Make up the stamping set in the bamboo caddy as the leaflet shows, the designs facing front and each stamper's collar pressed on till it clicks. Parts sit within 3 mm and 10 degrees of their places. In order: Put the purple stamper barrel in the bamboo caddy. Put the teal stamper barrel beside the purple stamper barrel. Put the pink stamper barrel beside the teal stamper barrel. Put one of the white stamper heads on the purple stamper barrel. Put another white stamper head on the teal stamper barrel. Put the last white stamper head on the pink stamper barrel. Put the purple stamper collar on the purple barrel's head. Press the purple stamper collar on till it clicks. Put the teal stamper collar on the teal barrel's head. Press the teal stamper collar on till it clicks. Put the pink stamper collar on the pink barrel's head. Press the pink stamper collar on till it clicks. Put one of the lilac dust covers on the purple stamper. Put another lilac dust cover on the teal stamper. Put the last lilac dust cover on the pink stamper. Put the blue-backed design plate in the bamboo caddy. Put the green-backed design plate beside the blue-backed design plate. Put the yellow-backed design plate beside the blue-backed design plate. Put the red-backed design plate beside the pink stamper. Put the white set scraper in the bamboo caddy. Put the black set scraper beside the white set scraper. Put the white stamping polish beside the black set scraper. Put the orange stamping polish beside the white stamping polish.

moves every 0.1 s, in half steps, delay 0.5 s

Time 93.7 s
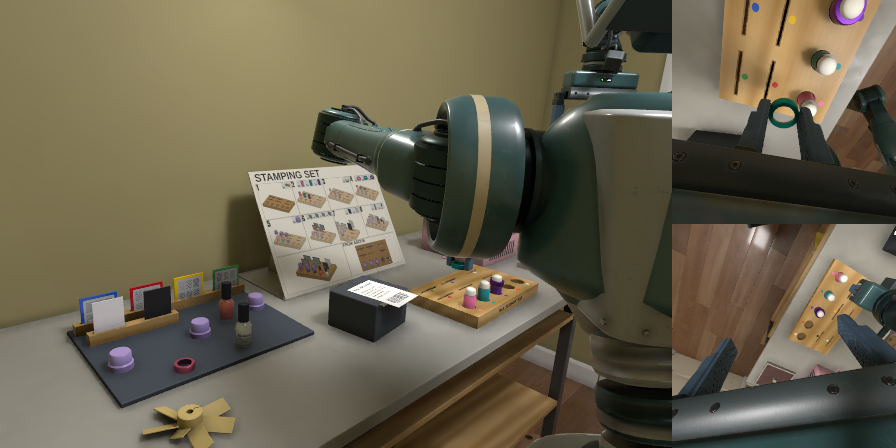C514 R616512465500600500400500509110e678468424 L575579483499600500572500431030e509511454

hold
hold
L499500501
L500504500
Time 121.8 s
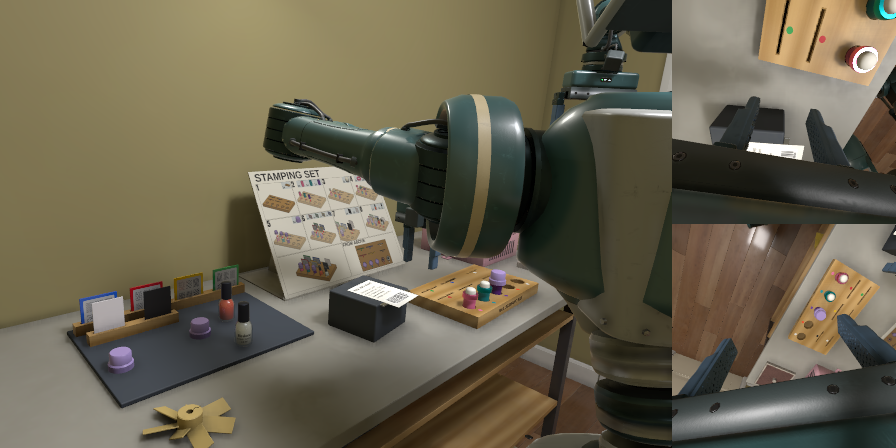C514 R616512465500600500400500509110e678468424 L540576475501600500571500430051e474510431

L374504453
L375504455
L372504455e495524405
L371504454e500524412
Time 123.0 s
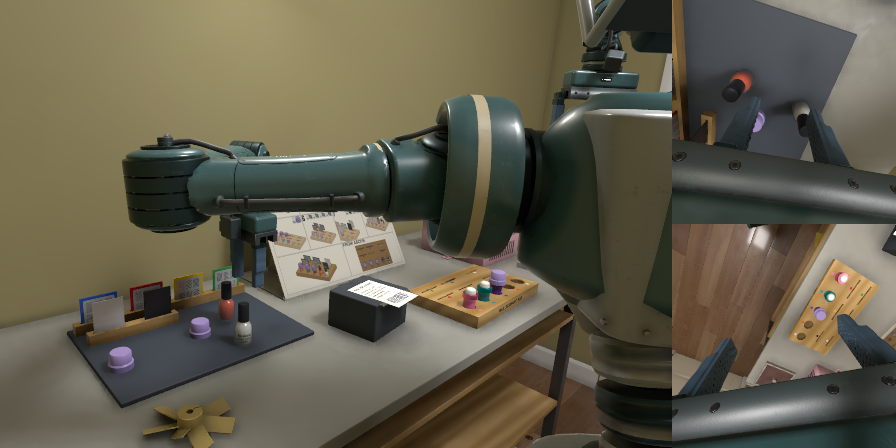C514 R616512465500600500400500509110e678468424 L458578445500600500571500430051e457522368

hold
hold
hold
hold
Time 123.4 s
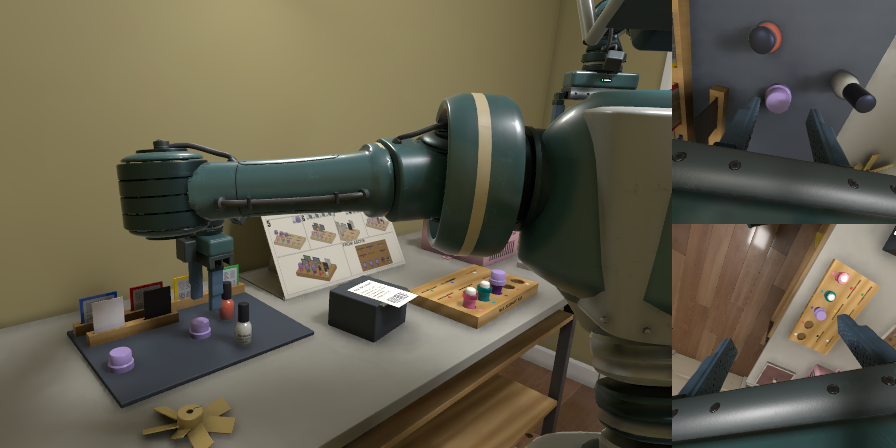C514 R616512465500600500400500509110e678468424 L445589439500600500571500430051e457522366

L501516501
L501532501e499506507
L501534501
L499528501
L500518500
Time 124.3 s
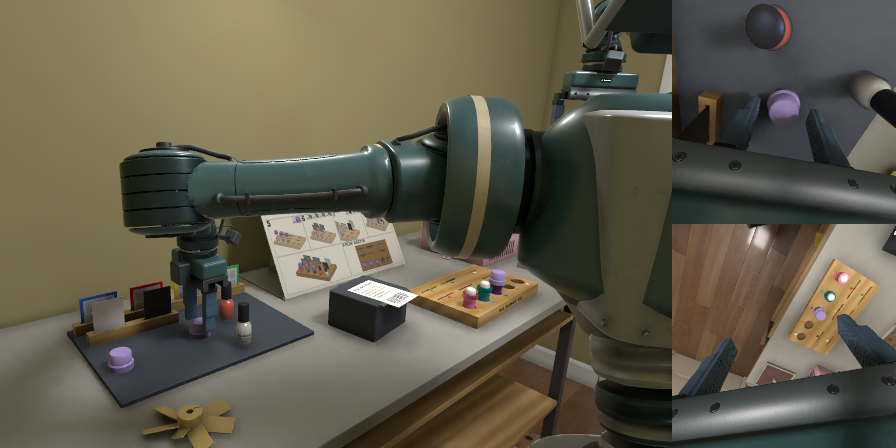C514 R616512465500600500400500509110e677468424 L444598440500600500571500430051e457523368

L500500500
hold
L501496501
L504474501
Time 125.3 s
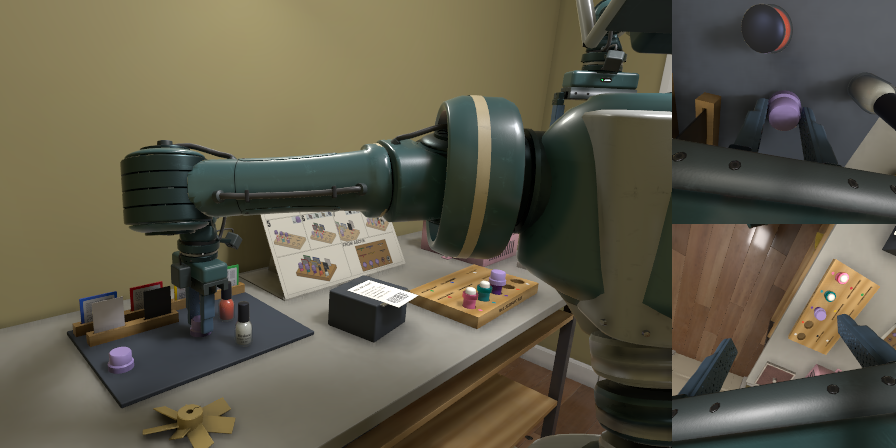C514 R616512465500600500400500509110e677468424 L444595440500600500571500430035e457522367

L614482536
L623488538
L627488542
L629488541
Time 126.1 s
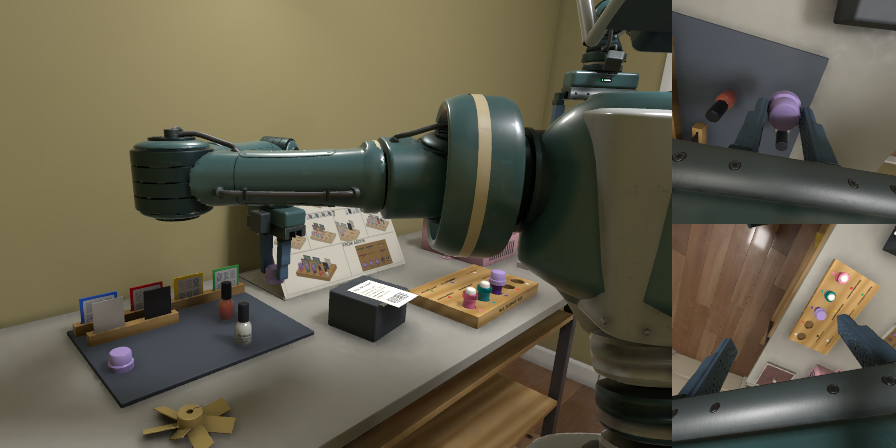C514 R616512465500600500400500509110e678468424 L482575452499600500571500430035e456518384

L629498541
L629500541500500497500
L629502541
L627506539e594488593
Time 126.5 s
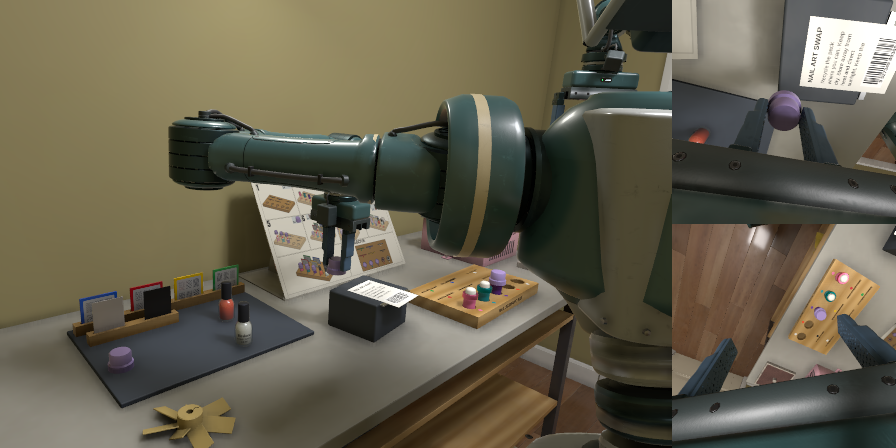C514 R616512465500600500400500509110e678468424 L507573460499600500571500430035e459515402

L629510541e608490587
L629514541
L624514540
L607514534
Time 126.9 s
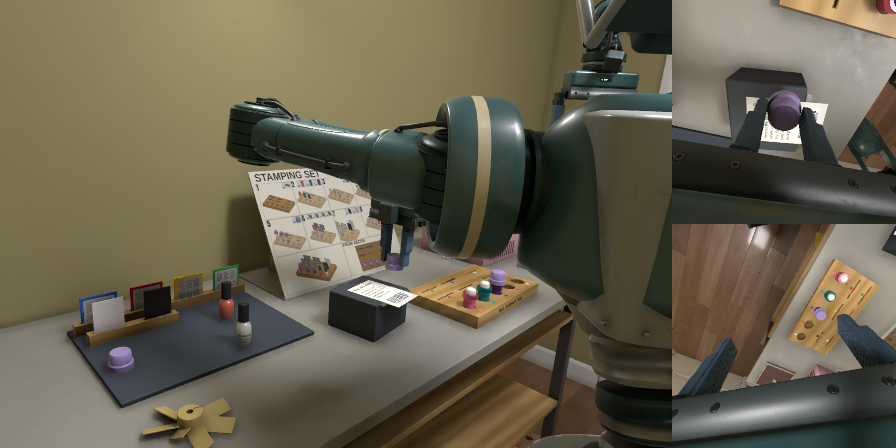C514 R616512465500600500400500509110e677468424 L539573470499600499571500430035e478509434

L583516528
L553526519
L526532510
L509522505
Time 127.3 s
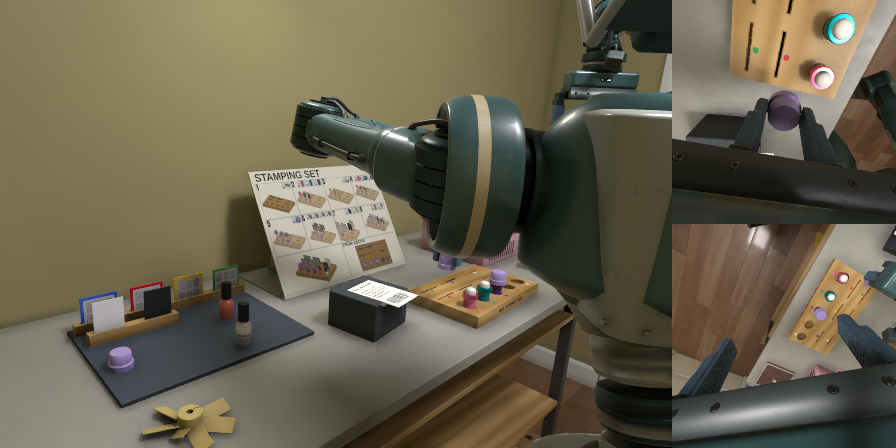C514 R616512465500600500400500509110e677468424 L564575478499600499571500430035e496508448

hold
hold
hold
L499502501
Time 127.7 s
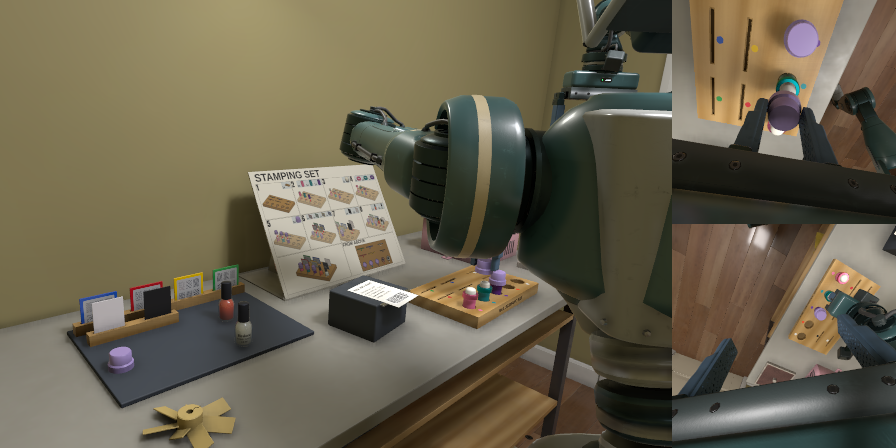C514 R616512465500600500400500509110e677468424 L584581484499600500571500430035e516512456

L497504500
L497508497
L499510499
L500512500
L500512500
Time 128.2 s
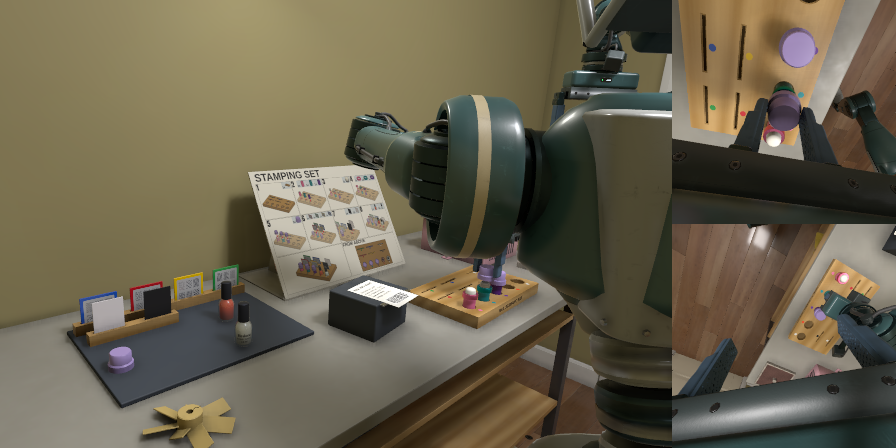C514 R616512465500600500400500509110e678468424 L584582484500600500571500430035e516513456

L500512500
L500510500
L500510500
L500512500
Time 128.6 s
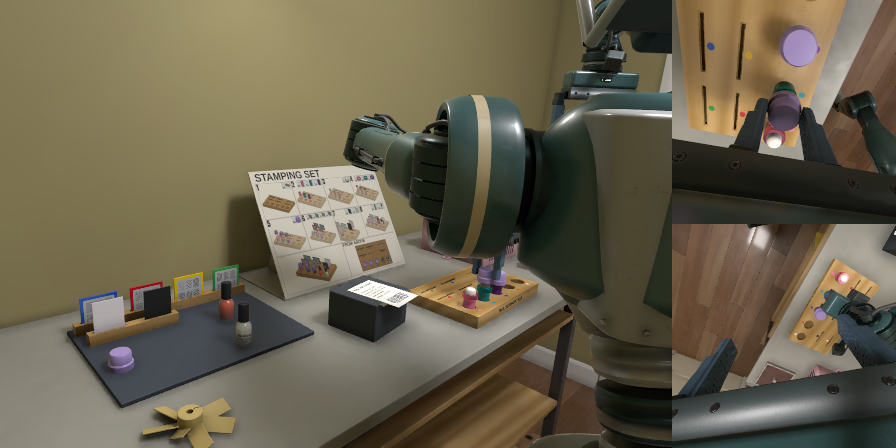C514 R616512465500600500400500509110e678468424 L584584484500600500571500430035e515514456

L500512500
L500510500
L500508500
L500500500
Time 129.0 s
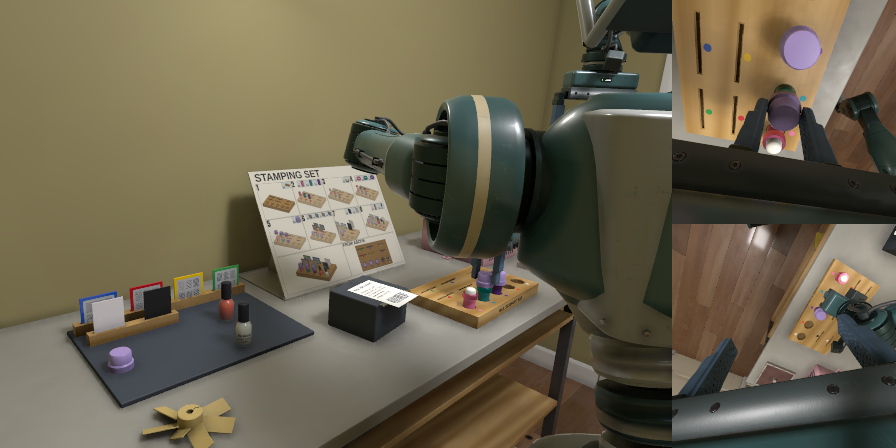C514 R616512465500600500400500509110e678468424 L584586484500600500571500430035e516515456

hold
hold
hold
hold
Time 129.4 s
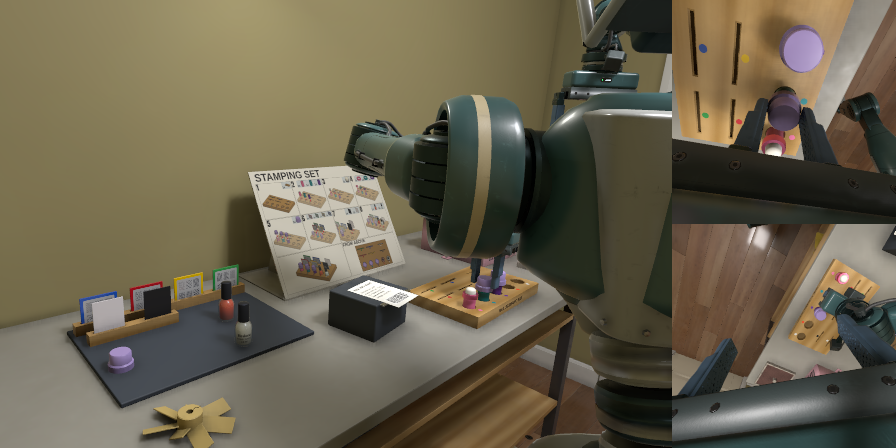C514 R616512465500600500400500509110e678468424 L584588484500600500571500430035e516516457

hold
L500500500500500500510
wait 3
L500496500
L499476499
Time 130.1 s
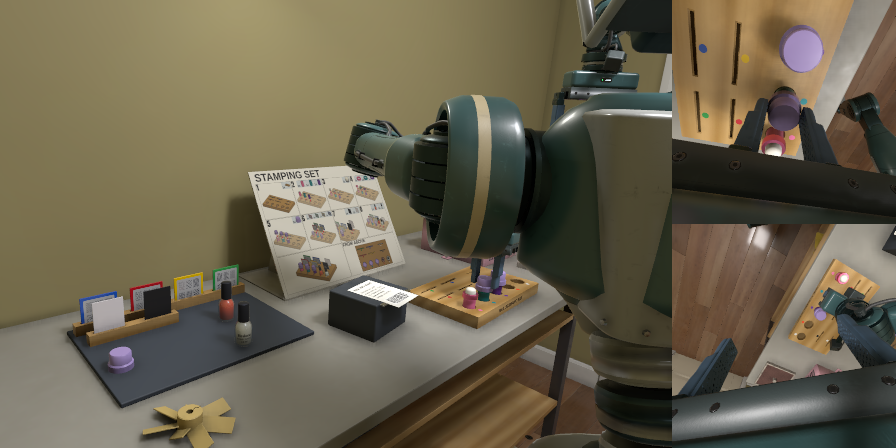C514 R616512465500600500400500509110e678468424 L584588484500600500571500429035e516516457

L494456497
L480458492
L463468484500500500506
L434478471
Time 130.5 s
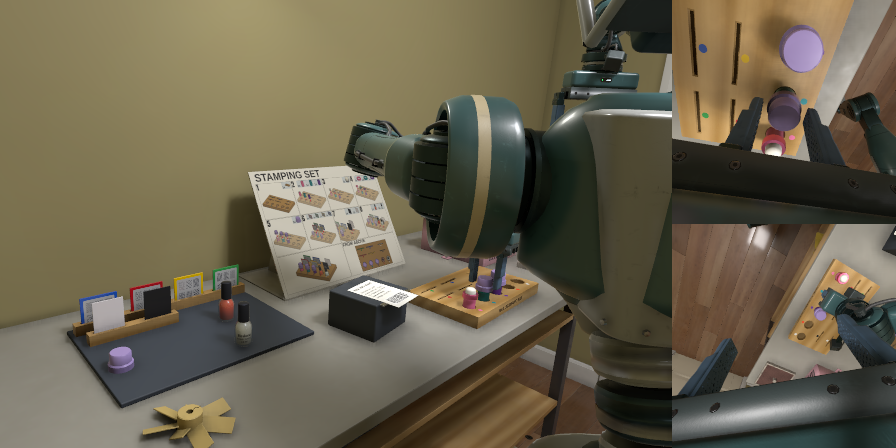C514 R616512465500600500400500509110e678468424 L584588484500600500571500430045e516516457

L409488459
L391492453
L384492449
L382492448
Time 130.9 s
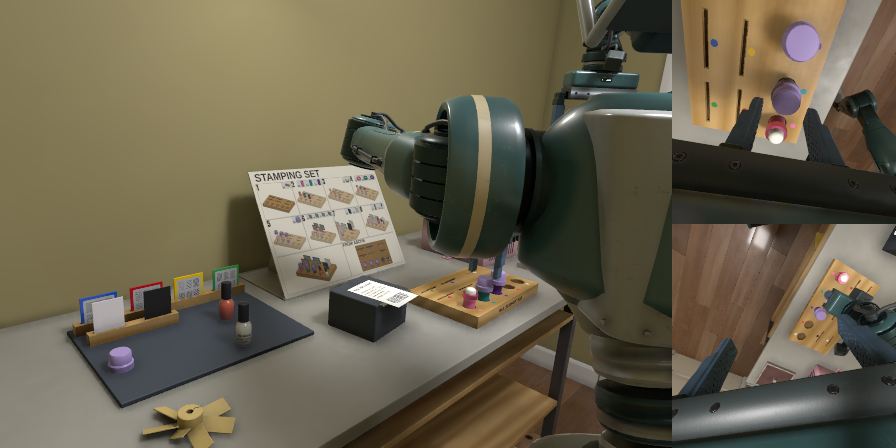C514 R616512465500600500400500509110e678468424 L581580483500600500571500429045e510511455

L379494448e401500410
L379498448e409500398
L379500448
L379500448
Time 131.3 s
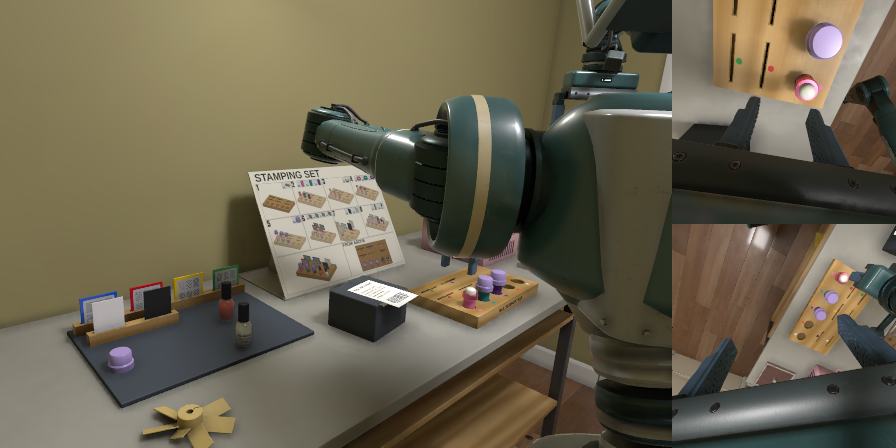C514 R616512465500600500400500509110e678468424 L560577473500600501571500430051e488510443

L378502446
L381502446
L379502448
L379504448
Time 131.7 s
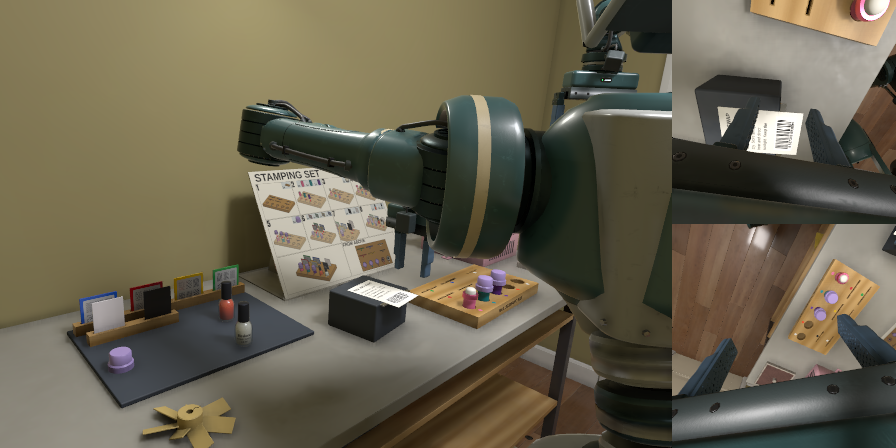C514 R616512465500600500400500509110e677468424 L534576462501600501571500429051e467511420

L379504448
L381504446e510524386
L379506445e518524396
L379508445e522520411
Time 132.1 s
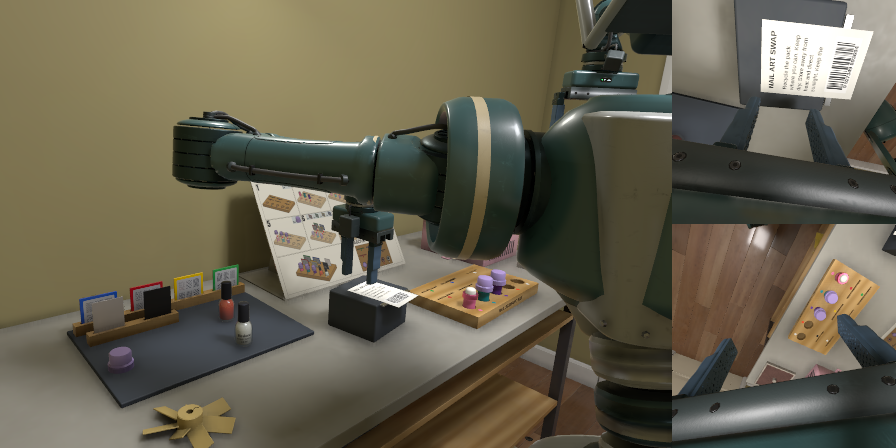C514 R616512465500600500400500509110e677468424 L508576450501600500571500429051e456518390

L382508448e522510430
L384518449e519506447
L384528449e517506458
L384532449500500503500e513504471
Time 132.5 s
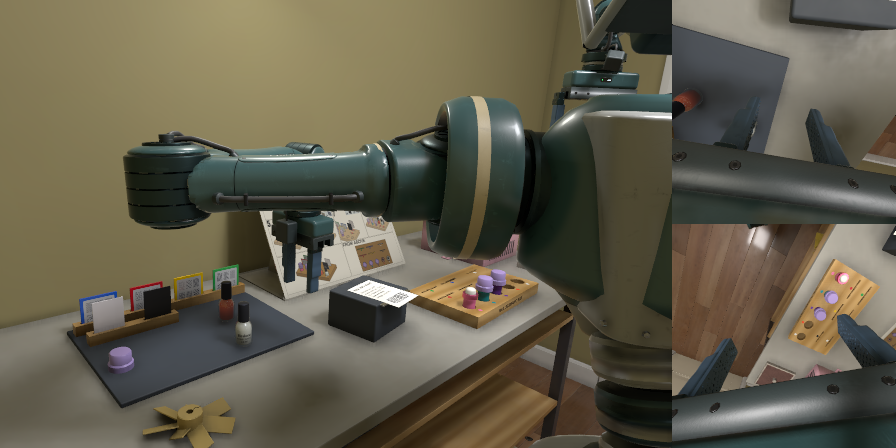C514 R616512465500600500400500509110e678468424 L481577438501600500571499429051e458523363

L387532452e508500483
L391532453e503500494
L399530455499500501500e499504504
L421526465e496506510
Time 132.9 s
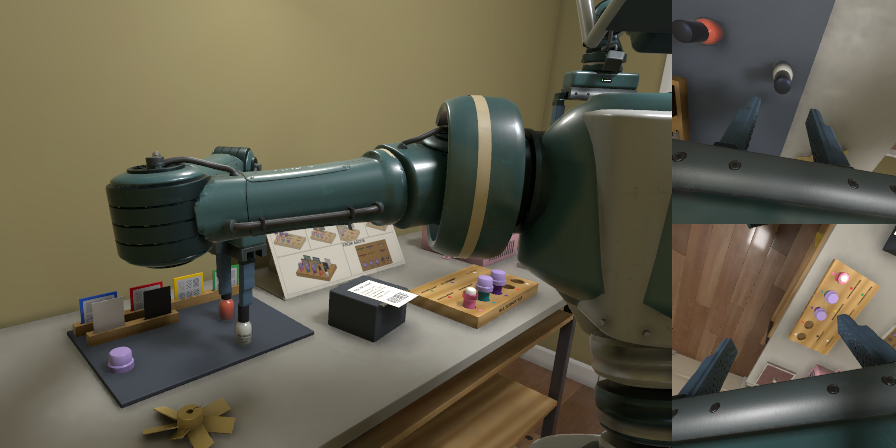C514 R616512465500600500400500509110e678468424 L455580426501600500571499429051e463525350

L447522481
L471512493
hold
L500500500
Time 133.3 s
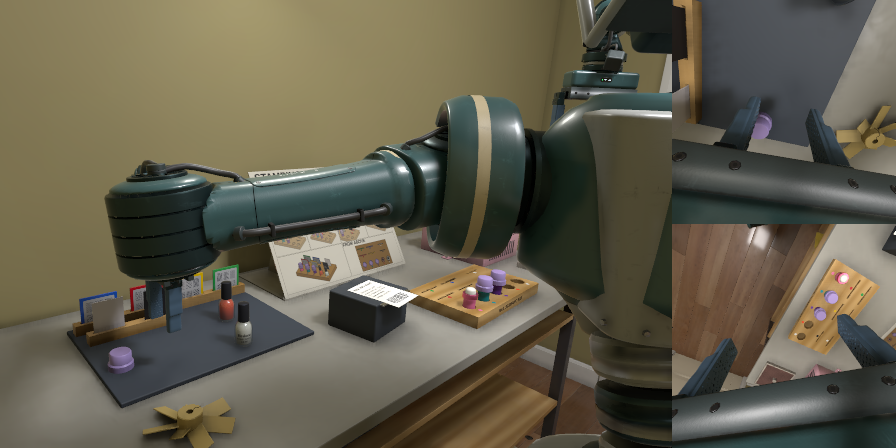C514 R616512465500600500400500509110e678468424 L431587415501600500571500430051e464526348

hold
L500502500
L500516503
L502530504
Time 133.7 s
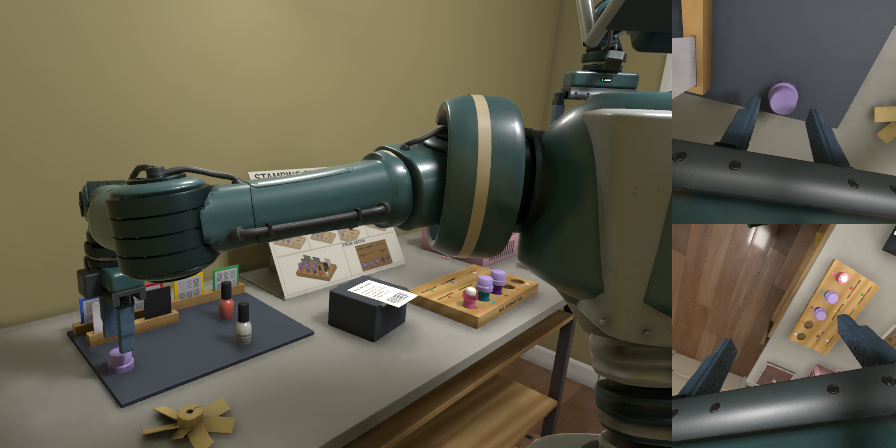C514 R616512465500600500400500509110e678468424 L421591411500600500571500429051e463526349

L503532503
L501528501
L500518500
L500508500500500500481
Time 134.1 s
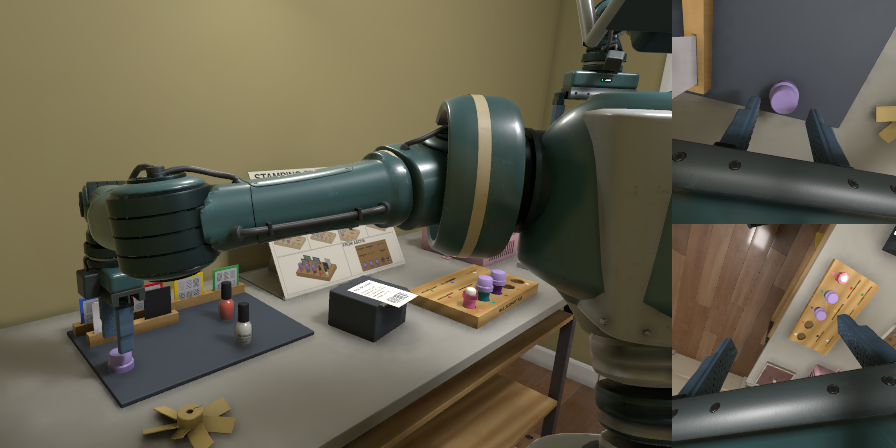C514 R616512465500600500400500509110e678468424 L421592411500600500571500429051e463526349

hold
hold
hold
L501496501
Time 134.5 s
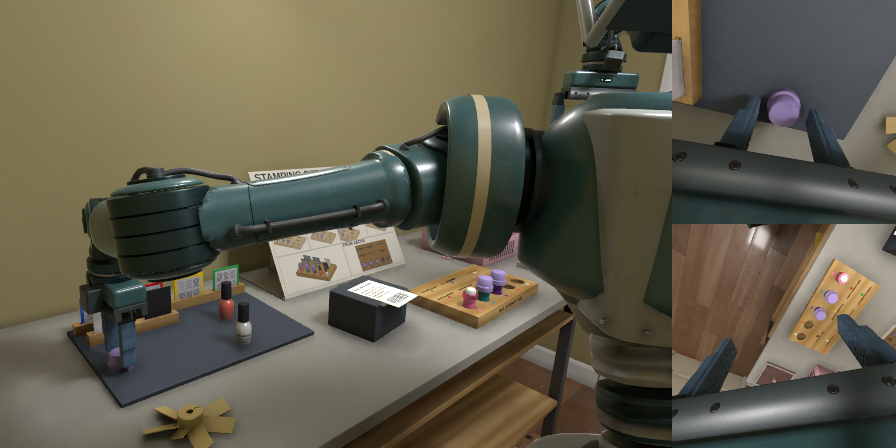C514 R616512465500600500400500509110e678468424 L421598411500600500571500430051e463527350

L506478503e503502494
L513460504e504498490
L536454514e505492486
L563454526e504494490
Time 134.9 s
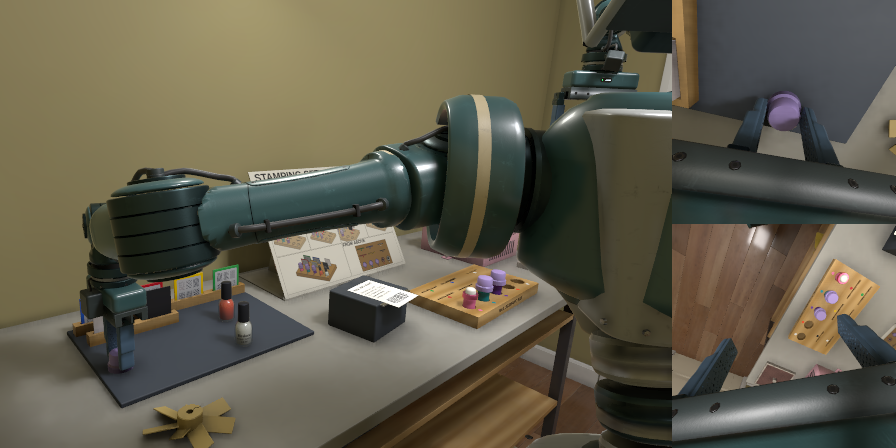C514 R616512465500600500400500509110e678468424 L421599411500600500571500430035e463527350

L588452535e504494490
L605450543e501496496
L612450544e496498507
L615450547e489494520
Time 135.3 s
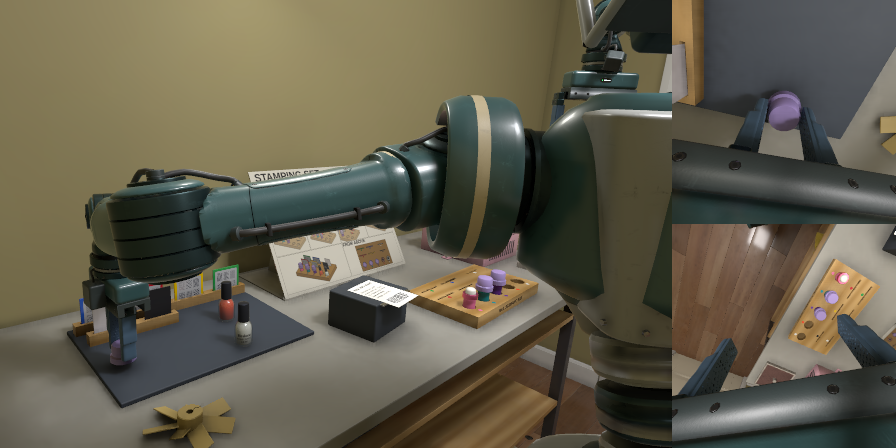C514 R616512465500600500400500509110e677468424 L424593412500600500571500430035e464526348

L616460548e484494535
L615474547e480492547
L618486550e478492562
L622494551e476488576
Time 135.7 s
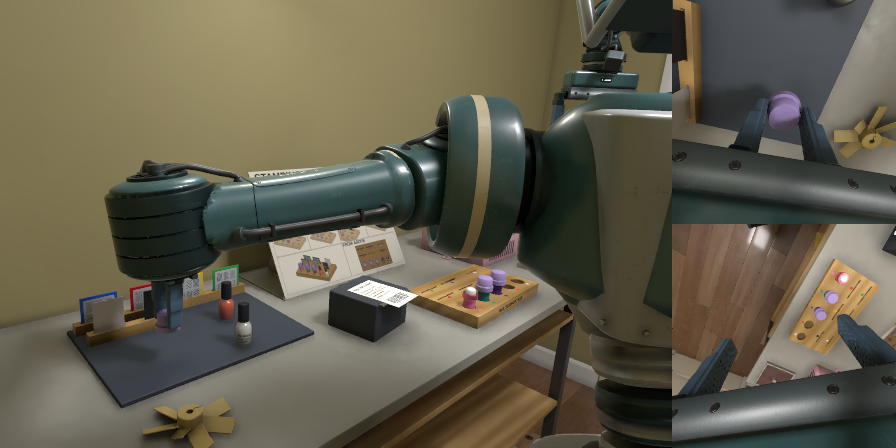C514 R616512465500600500400500509110e677468424 L444582420499600500571500430035e464525348

L621496552501500499500e479482596
L626498552
L625496554
L622498551
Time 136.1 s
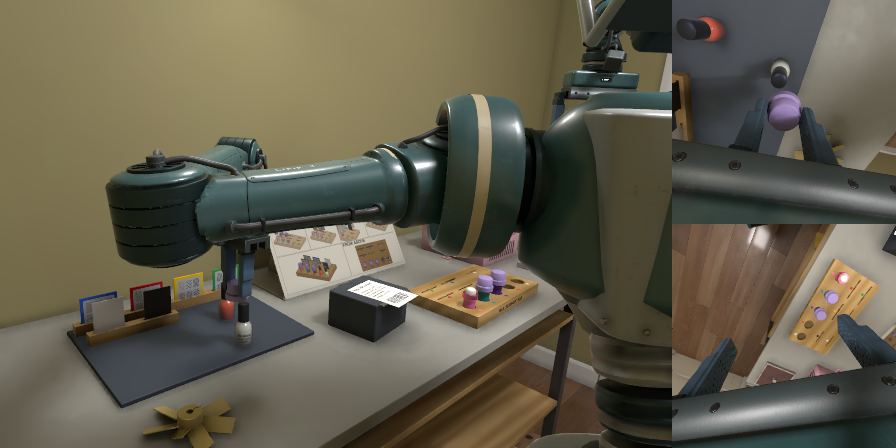C514 R616512465500600500400500509110e678468424 L469574431499600500571500430035e460524358

L625498551
L625498551e538470644
L625498551e554466641
L624498552
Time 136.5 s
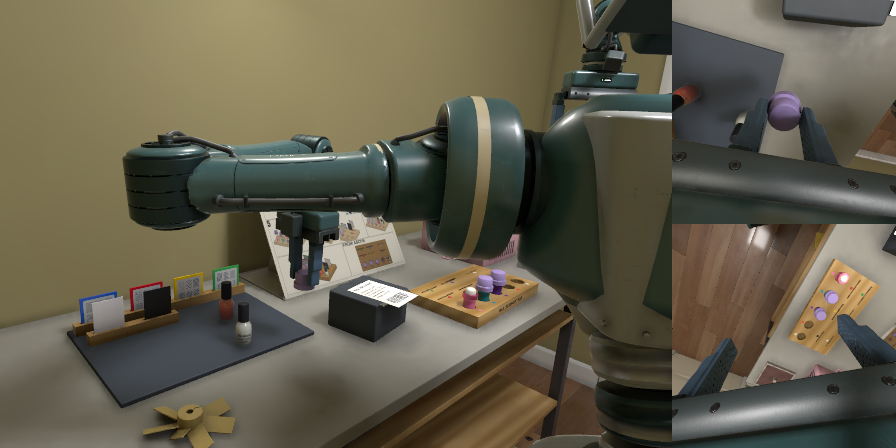C514 R616512465500600500400500509110e677468424 L496573442499600500571500429035e456519383

L624500552501500499500
L626502552
L625508551
L618516550e603496583
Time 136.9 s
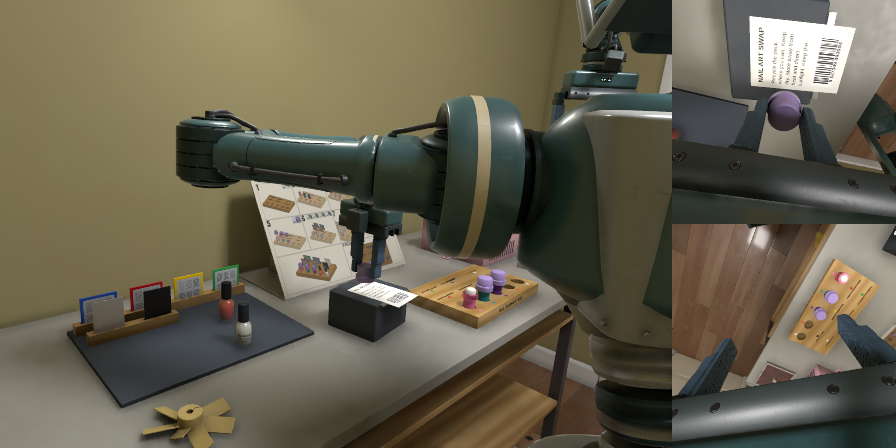C514 R616512465500600500400500509110e677468424 L520573452499600499571500429035e460514407

L601520545
L581522537
L550530525
L525534515
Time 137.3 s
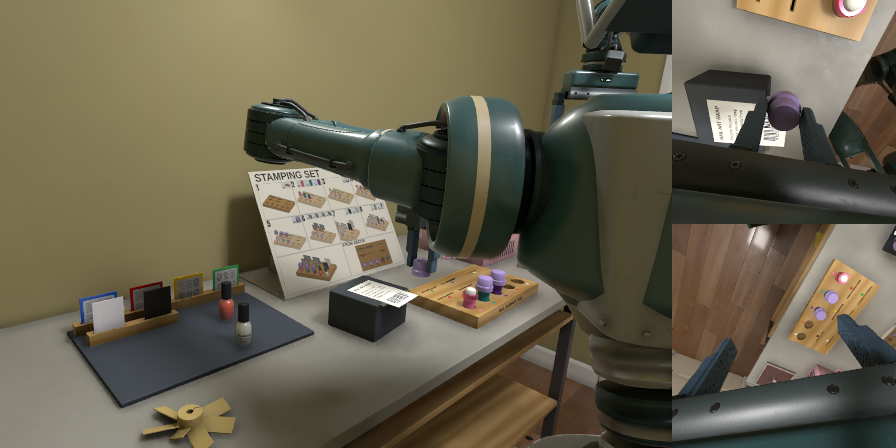C514 R616512465500600500400500509110e677468424 L551573464499600500571500429035e485510441

L507524507
hold
hold
L500500500
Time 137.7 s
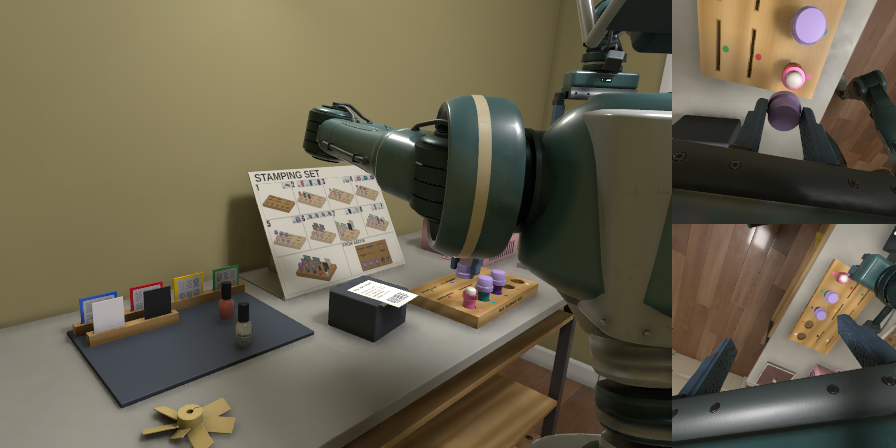C514 R616512465500600500400500509110e677468424 L572578472499600500571500429035e502511452

hold
L499504501
L497506500
L497508500
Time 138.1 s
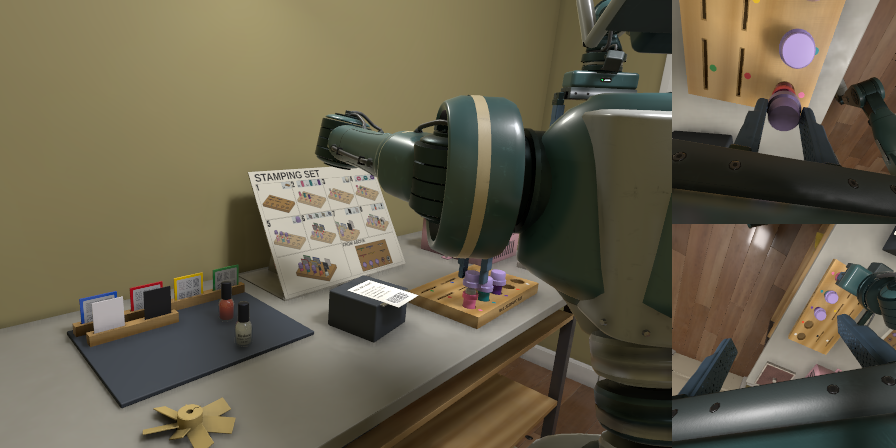C514 R616512465500600500400500509110e677468424 L574582474500600500571501430035e503513452

L500510500
L500512500
L500512500
L500510500
L500510500
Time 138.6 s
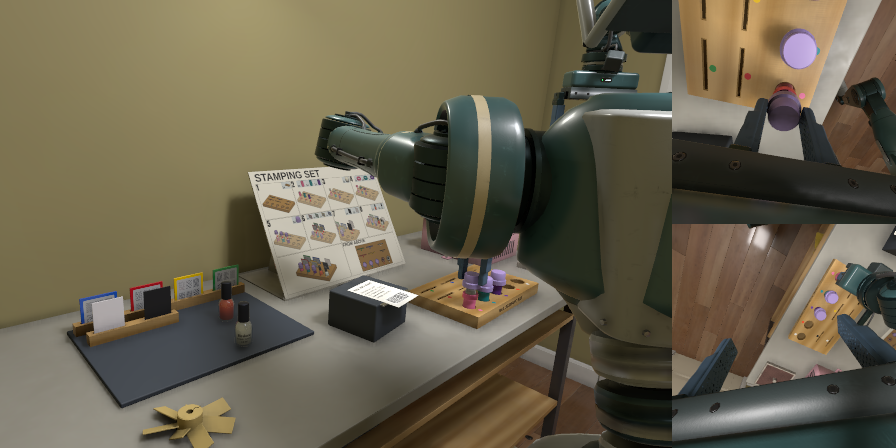C514 R616512465500600500400500509110e678468424 L573583474500600500571500430035e503513452

L500512500
L500512500
L500512500
L500510500
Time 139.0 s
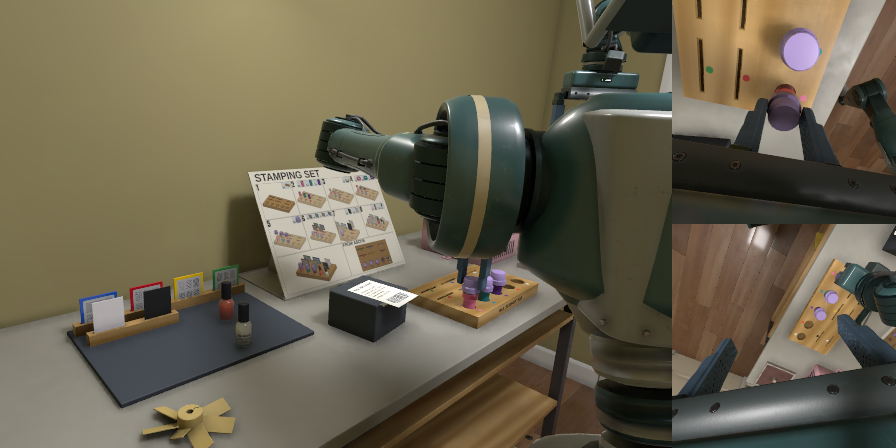C514 R616512465500600500400500509110e678468424 L573586474499600500571501430035e503515452

L500500500
hold
hold
hold
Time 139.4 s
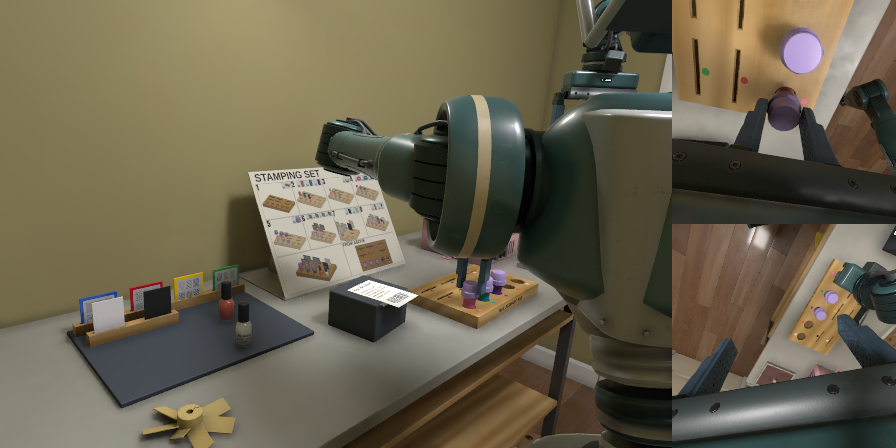C514 R616512465500600500400500509110e678468424 L573588474500600500571500430035e503516452

hold
hold
L500500500500500500510
hold
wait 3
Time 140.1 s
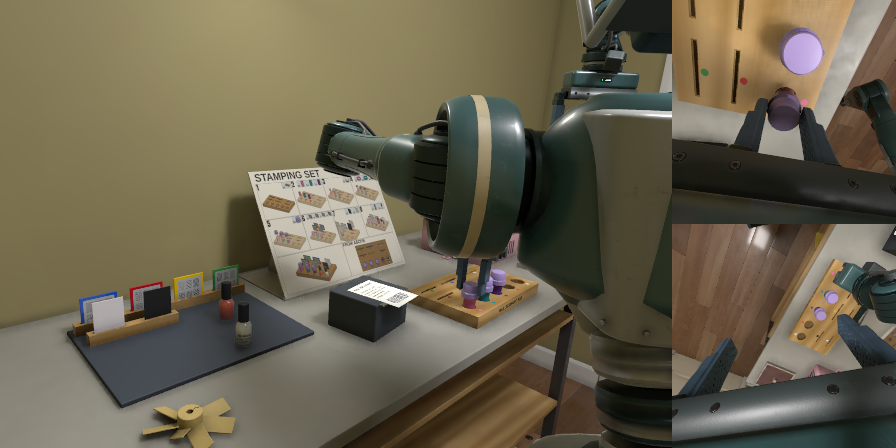C514 R616512465500600500400500509110e678468424 L573588474500600500571501430035e503516452

L499484501
L497460500
L484454496499500499500
L466464493499500499473
L437474488
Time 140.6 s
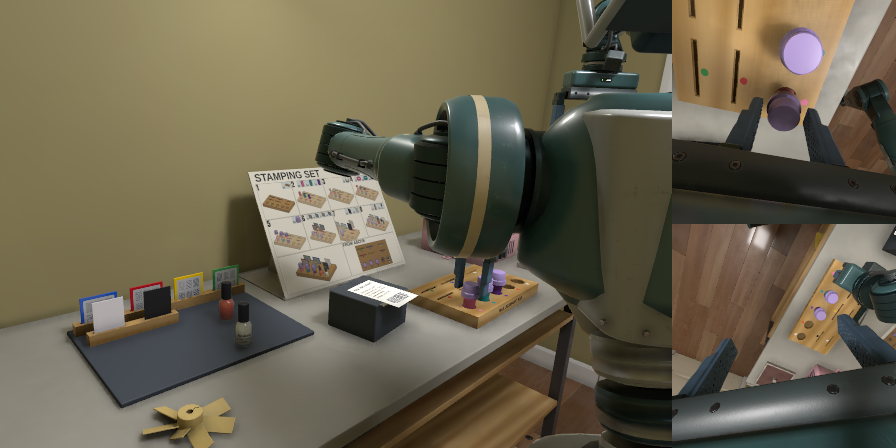C514 R616512465500600500400500509110e677468424 L573588474500600500571501430045e503516452

L407482485
L388486480
L379490477
L375494479e408496408
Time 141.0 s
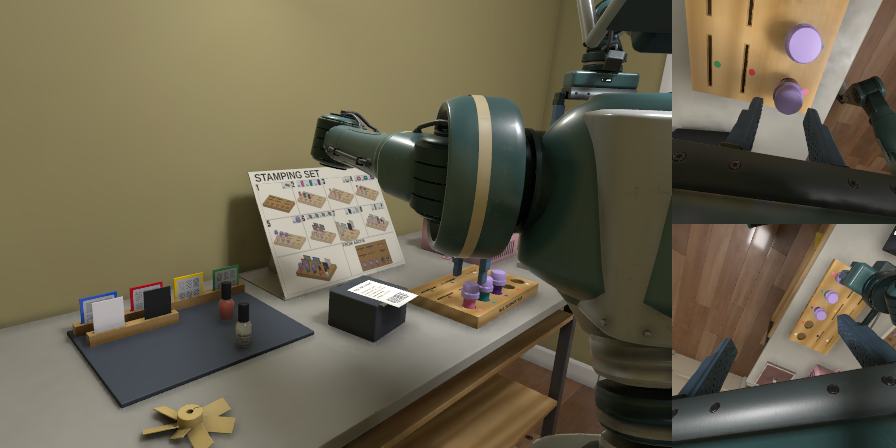C514 R616512465500600500400500509110e677468424 L571581473500600500571500430044e501513451

L372498479500502503500
L373500478
L372500476
L373500478
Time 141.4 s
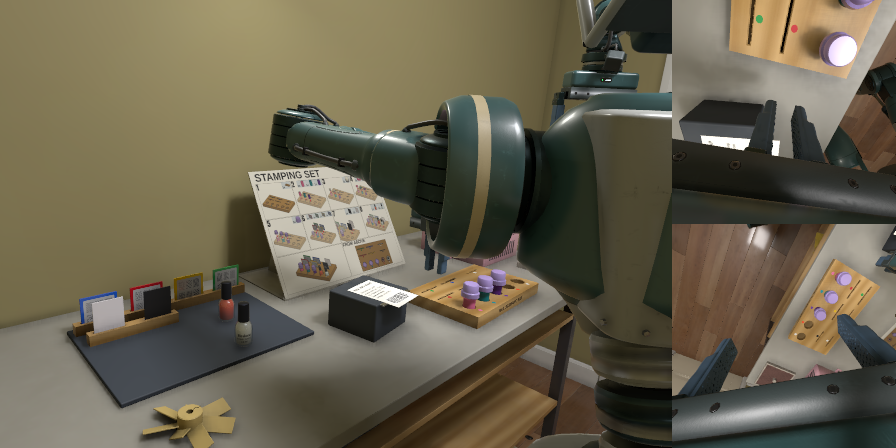C514 R616512465500600500400500509110e678468424 L550577469501600500571499430018e484512441

L372502479
L370504478
L372502476499502501500
L375502476
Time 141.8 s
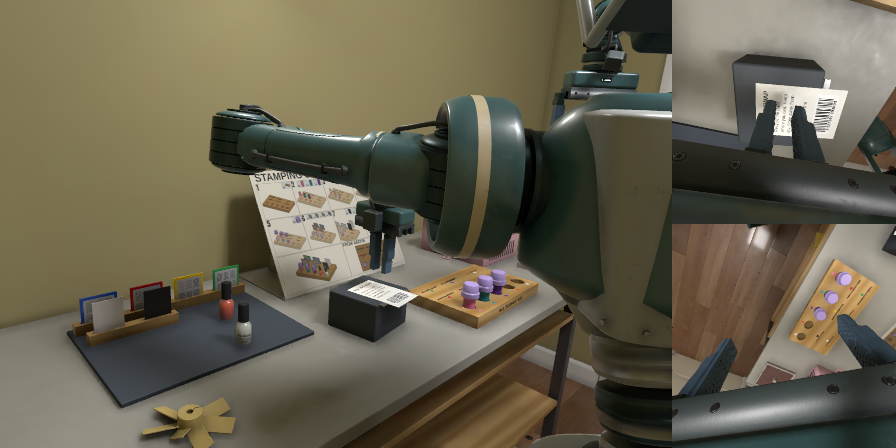C514 R616512465500600500400500509110e678468424 L518576464500600500570500429018e463514413

L375504476
L373504478e501514443
L373502478500502500500
L373502478
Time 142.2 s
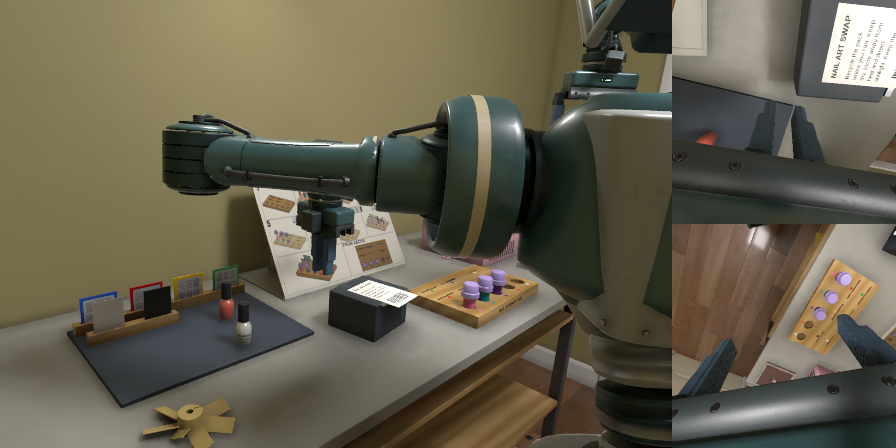C514 R616512465500600500400500509110e678468424 L490577458500600500570500429018e456517391

L372502476
L373504478
L375504479e502506507
L376502480500502503500
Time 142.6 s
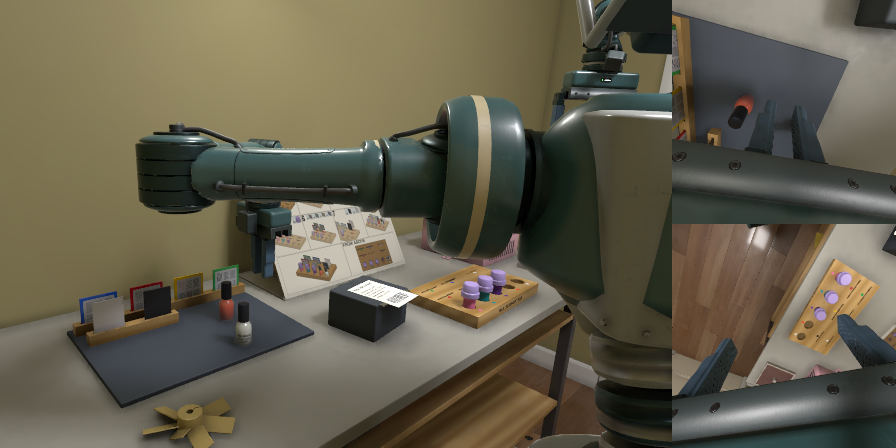C514 R616512465500600500400500509110e677468424 L462577453501600500569499428018e456520378

L376502480
L382504480
L396506485
L415510489500502500500
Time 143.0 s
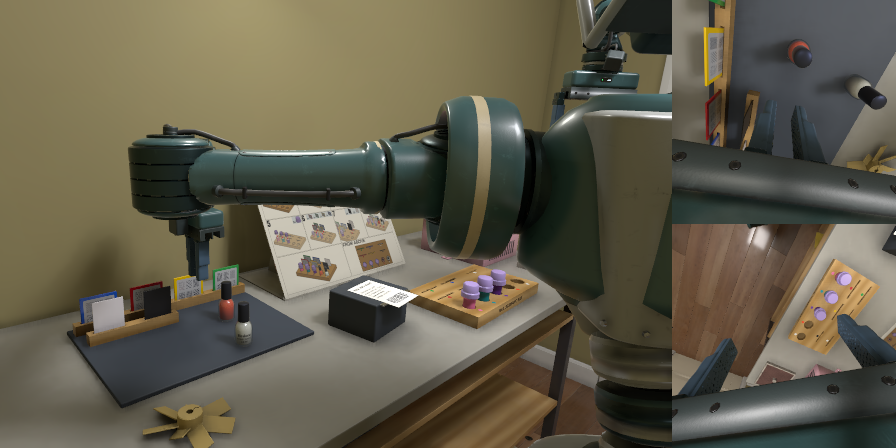C514 R616512465500600500400500509110e677468424 L434578448501600500569499428018e456520376

L438518494
L460518499
L485508502500500503500
hold
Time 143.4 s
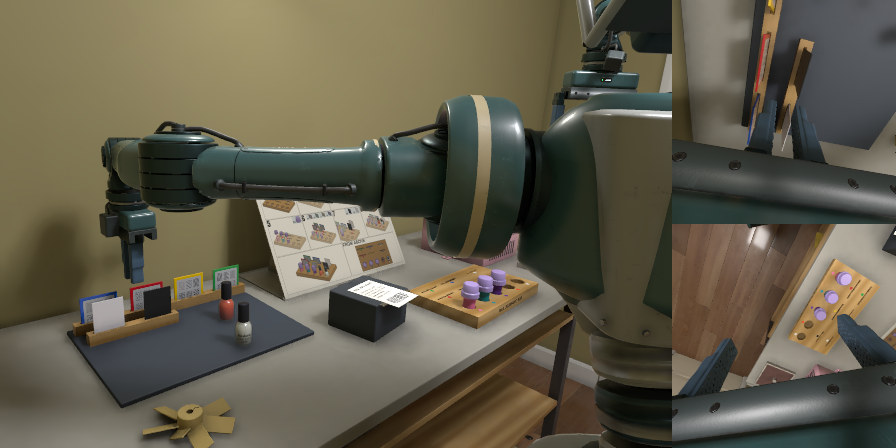C514 R616512465500600500400500509110e678468424 L408579443501600500569499427018e456518386

hold
hold
L497520500
L496538499
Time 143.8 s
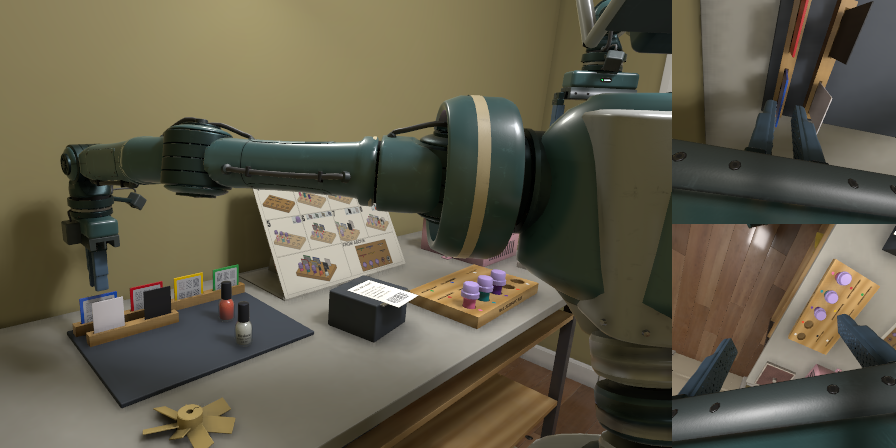C514 R616512465500600500400500509110e678468424 L398582442501600500568499427018e457517396

L497542500
L500536503
L500524500
L500510500500500500482
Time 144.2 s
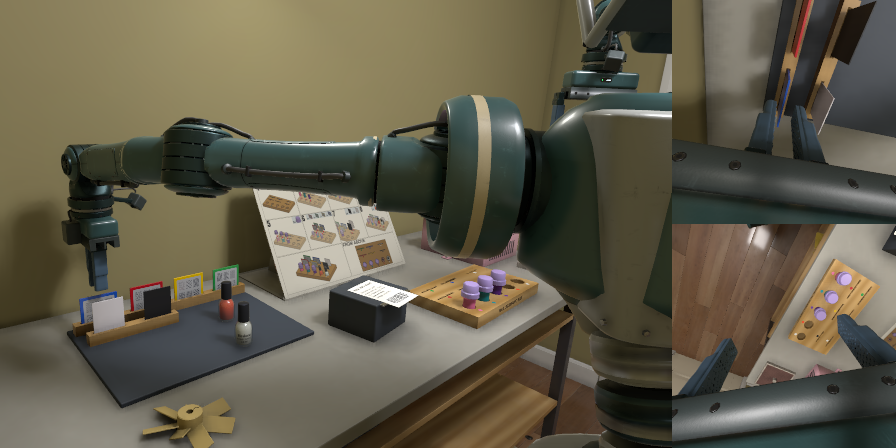C514 R616512465500600500400500509110e677468424 L398583441500600500568500427018e457518396

hold
hold
hold
hold
